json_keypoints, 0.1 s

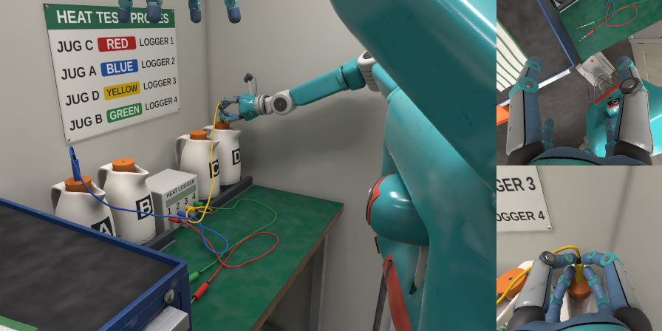R 543 -739 270, 94 -26 -20, -32 -61 -72, 17, tips 0 -14 121, 12 0 120, 0 16 122, -16 0 122. L 417 -37 543, 0 0 -100, 0 -100 0, 126, tips 0 73 123, 73 0 123, 0 -73 123, -73 0 123. Base. Camera 230 468 532, 18 -92 -34, -98 -19 0
{"right": {"points": [429.3, -707.7, 293.8, 548.5, -728.2, 283.2, 536.7, -750.5, 256.7], "thumb": [0.0, -13.7, 121.3], "index": [12.5, 0.0, 120.3], "middle": [0.0, 16.3, 121.9], "ring": [-16.0, 0.0, 122.3]}, "left": {"points": [417.5, -36.5, 662.8, 417.5, -109.9, 543.0, 417.4, 36.2, 542.5], "thumb": [0.0, 72.7, 123.1], "index": [72.8, 0.0, 123.1], "middle": [0.0, -72.8, 123.1], "ring": [-72.8, 0.0, 123.1]}, "base": [0.0, 0.0, 0.000]}

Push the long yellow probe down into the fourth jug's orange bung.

{"right": {"points": [416.9, -702.2, 296.3, 541.0, -713.4, 296.7, 519.3, -754.3, 248.2], "thumb": [0.0, -31.7, 123.3], "index": [31.5, 0.0, 123.3], "middle": [0.0, 31.2, 122.9], "ring": [-31.0, 0.0, 123.3]}, "left": {"points": [417.2, -36.4, 662.7, 417.3, -109.8, 543.0, 417.1, 36.3, 542.5]}}
